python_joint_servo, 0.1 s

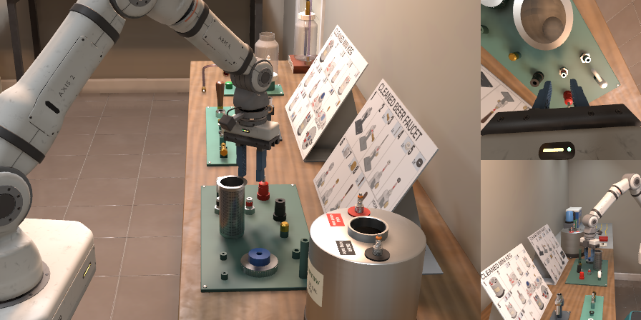R joints -50 39 92 -1 49 -15, 441 446 908, 1 0 -100, -91 42 -1, 34. Torso joints 489. Camera 546 -947 1556, -8 91 -40, 100 10 1
arm.servo_j([-0.867, 0.683, 1.604, -0.012, 0.852, -0.262])
arm.gripper.move(0.034)
torso.move(0.489)

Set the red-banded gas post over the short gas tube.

arm.servo_j([-0.881, 0.726, 1.604, -0.007, 0.805, -0.250])
